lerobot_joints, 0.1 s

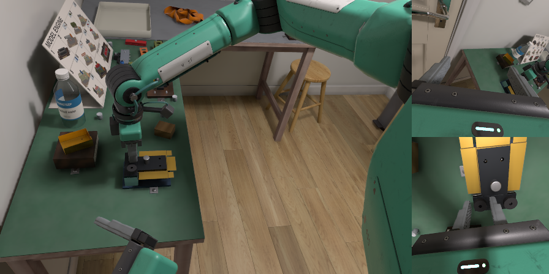R joints 73 54 -99 94 -103 68 -164, 573 -347 789, 0 0 -100, -45 89 0, 35. L joints 7 14 -44 139 -16 -75 -130, 470 27 984, 86 -31 -40, -17 -92 35, 110. Torso joints 656. Base. Camera 318 155 1379, 10 -72 -69, -97 -23 10
{"right_j1.pos": 72.9, "right_j2.pos": 54.5, "right_j3.pos": -98.9, "right_j4.pos": 94.3, "right_j5.pos": -102.7, "right_j6.pos": 68.4, "right_j7.pos": -163.9, "right_grip.pos": 32, "left_j1.pos": 7.1, "left_j2.pos": 13.6, "left_j3.pos": -44.3, "left_j4.pos": 139.4, "left_j5.pos": -15.8, "left_j6.pos": -75.3, "left_j7.pos": -129.7, "left_grip.pos": 100, "t1.pos": 656.5, "forward.pos": 0.0, "left.pos": 0.0, "turn_left.pos": 0.0}

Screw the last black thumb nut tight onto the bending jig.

{"right_j1.pos": 72.9, "right_j2.pos": 54.5, "right_j3.pos": -98.9, "right_j4.pos": 94.4, "right_j5.pos": -102.7, "right_j6.pos": 68.2, "right_j7.pos": -167.0, "right_grip.pos": 32, "left_j1.pos": 7.2, "left_j2.pos": 13.6, "left_j3.pos": -44.3, "left_j4.pos": 139.4, "left_j5.pos": -15.8, "left_j6.pos": -75.3, "left_j7.pos": -129.7, "left_grip.pos": 100, "t1.pos": 656.4, "forward.pos": 0.1, "left.pos": 0.1, "turn_left.pos": 0.0}
